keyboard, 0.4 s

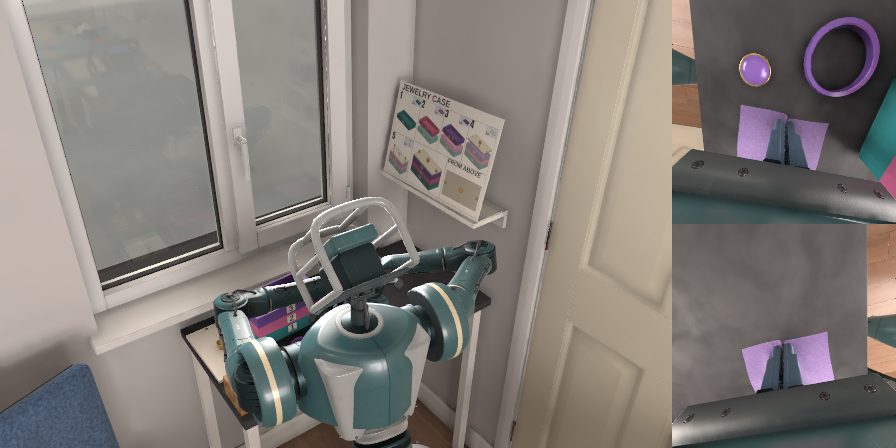R 77 1227 1426, -1 100 0, 52 0 -86, 2. L -27 1227 1357, 0 100 0, -52 0 86, 3. Base. Camera 1240, -1 52 85, 100 2 0

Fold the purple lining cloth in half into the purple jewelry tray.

R> d1 r17 x2 L> a1 r18 x3
